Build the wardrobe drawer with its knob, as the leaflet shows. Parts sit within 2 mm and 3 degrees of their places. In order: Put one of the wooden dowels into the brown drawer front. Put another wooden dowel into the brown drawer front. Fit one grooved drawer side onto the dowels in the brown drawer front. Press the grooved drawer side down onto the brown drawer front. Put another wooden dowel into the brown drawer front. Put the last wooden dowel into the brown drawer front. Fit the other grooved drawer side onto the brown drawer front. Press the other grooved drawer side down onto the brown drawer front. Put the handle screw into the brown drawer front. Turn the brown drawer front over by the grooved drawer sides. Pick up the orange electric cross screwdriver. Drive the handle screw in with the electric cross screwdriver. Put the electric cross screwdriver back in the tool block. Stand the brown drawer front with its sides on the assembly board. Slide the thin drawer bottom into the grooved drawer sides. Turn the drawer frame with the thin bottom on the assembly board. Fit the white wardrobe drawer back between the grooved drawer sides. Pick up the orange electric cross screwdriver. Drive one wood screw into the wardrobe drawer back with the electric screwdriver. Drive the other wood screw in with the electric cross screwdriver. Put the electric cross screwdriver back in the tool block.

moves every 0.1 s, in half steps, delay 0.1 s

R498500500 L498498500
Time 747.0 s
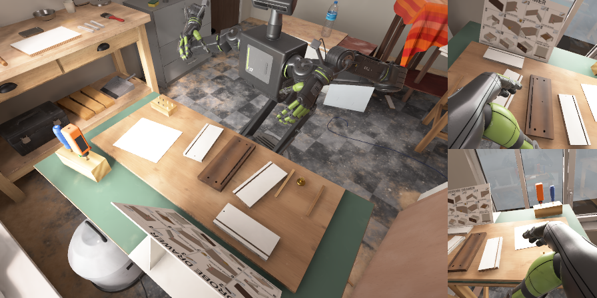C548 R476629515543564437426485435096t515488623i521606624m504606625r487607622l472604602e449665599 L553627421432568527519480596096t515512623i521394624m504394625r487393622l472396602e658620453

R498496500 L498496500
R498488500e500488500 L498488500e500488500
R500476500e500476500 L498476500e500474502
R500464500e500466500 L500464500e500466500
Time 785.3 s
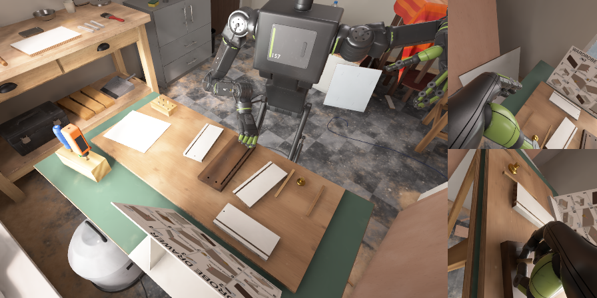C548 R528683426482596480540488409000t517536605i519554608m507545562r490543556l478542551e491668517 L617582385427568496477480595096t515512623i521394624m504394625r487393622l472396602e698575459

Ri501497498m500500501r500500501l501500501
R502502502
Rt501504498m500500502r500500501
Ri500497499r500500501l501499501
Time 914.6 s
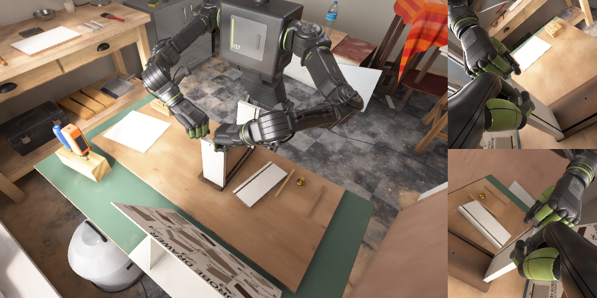C548 R486633392512599492584485447000t535565602i521542564m505541566r490538559l478538554e448610477 L507635377489599508582514445000t535435602i521458564m505459566r490462558l478463554e591606398

R494478512 L510478502m500501498
Rm500500499
hold
hold
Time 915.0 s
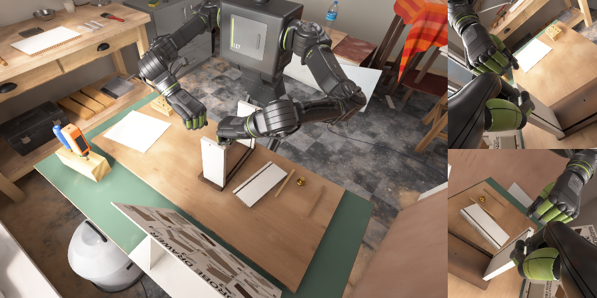C548 R485629394512599492584486447000t535565602i521542564m505540564r490538559l478538554e447609478 L509631377489599508583514445000t535435602i521458564m506460564r490462558l478463554e592605398

hold
hold
R498492506
R498486504
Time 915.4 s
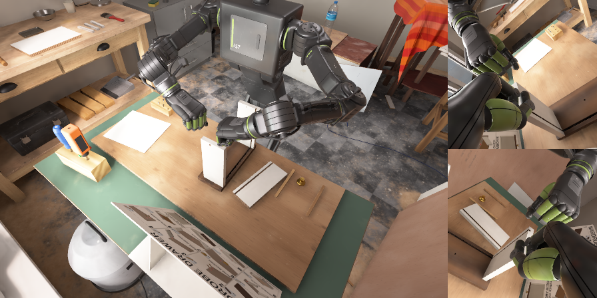C548 R485629393512599492584486447000t535565602i521542564m505540564r490538559l478538554e447609478 L509631377489599508582513445000t535435602i521458564m506460564r490462558l478463554e591605398

R498478504
R498474506
R498476506
R498482504
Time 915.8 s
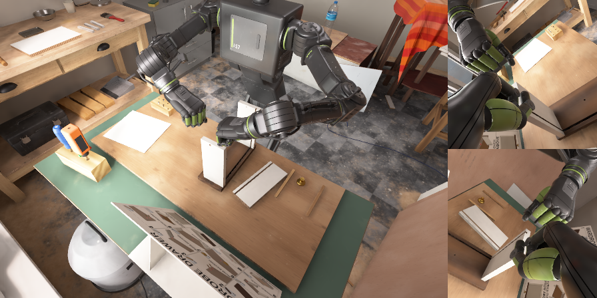C548 R485625394512599492584486447000t535565602i521542564m505540564r490538559l478538554e447607477 L509631377489599508583513445000t535435602i521458564m506460564r490462558l478463554e591605398

R498490504
hold
hold
Rt500499502i500498504
Rt499488511i500495526m500500502
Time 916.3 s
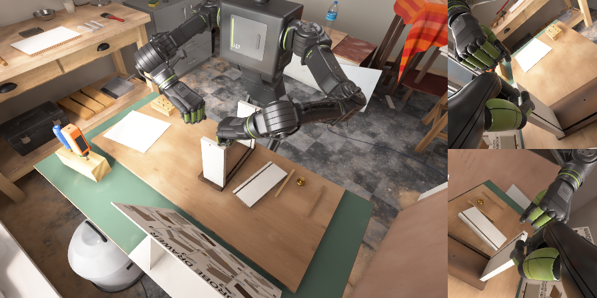C548 R484623394512599492584486447000t535565602i521542564m505540564r490538559l478538554e447605477 L509631377489599508583513445000t535435602i521458564m506460564r490462558l478463554e591605398

Rt494463523i500513553m501501505r500500502l500500501
Rt489439521i498551557m501502507r500501503l501500502
Rt484441509i496564536m501501506r500502506l501501504
Rt486457498i496549507m500502505
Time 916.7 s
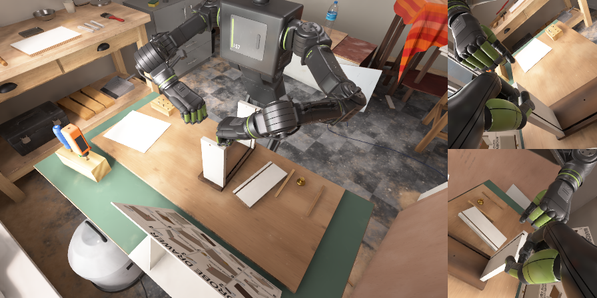C548 R484623394512599492584486447022t528519627i520569625m506542570r490538561l478538556e447605477 L509631377489599508582513445000t535435602i521458564m506460564r490462558l478463554e591605398

Rt490479496i496523496m500502504l500501503
hold
Ri499504499r500501501
R500496506t499504501i499494501
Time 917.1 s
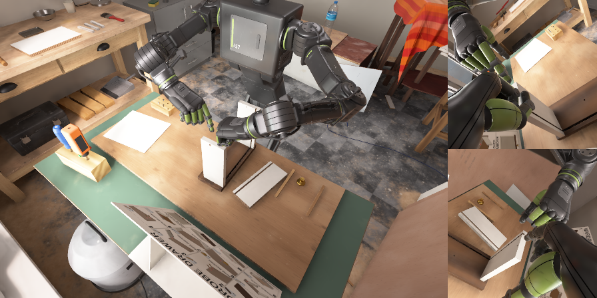C548 R484623394512599492584486447071t516488623i515605624m506544574r490540565l478539559e447605477 L509631377489599508582513445000t535435602i521458564m506460564r490462558l478463554e591605398

R502488514500502500500t500514501i500482497 L498496504500498500500
R504476524t500515500i500484498 L498496502500496502500
R505456542500504500500t500512497i500487489e472486520 L498494502498492504500
R507438558500506500500t500509492i501488485 L498494500498488504500
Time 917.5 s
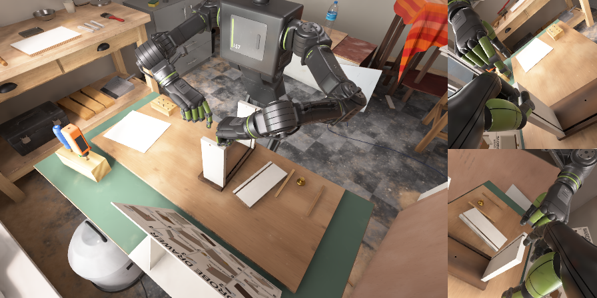C548 R485620397511599492583486446049t515502624i515588622m506544574r490540566l478539559e443604480 L508631377488599508584514447000t535435602i521458564m506460564r490462558l478463554e593605398

R509428570500506500500t500512484i501489487 L498494500500484504500
R511424572502506500500i502490494 L498494500500484506500
R511422572502506500500t501511490i501491499 L498494500500484506500
R511424572502506498500t501511496i501489500 L496494500500484506500
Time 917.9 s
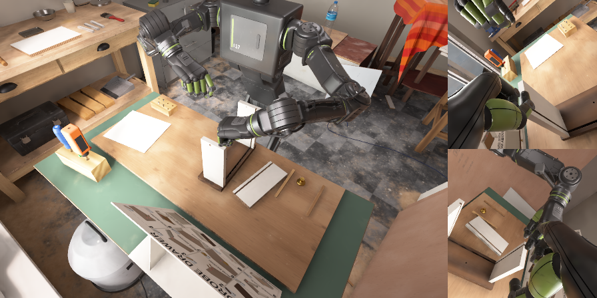C548 R487606410510599492581487442030t516514610i516575608m506544574r490540566l478539559e437601485 L508630376484599506588517456000t535435602i521458564m506460564r490462558l478463554e596606399

R509424572502508498500t501510499i500495500 L496494498500484506500
R511422574502506500500t501509500i501496500 L496494500500484506500
R511422574502506500500t500501499i501495498m500500499 L496494500500484504500
R511424574502506500500t500497500i500498500m500499500 L498494500500486504500
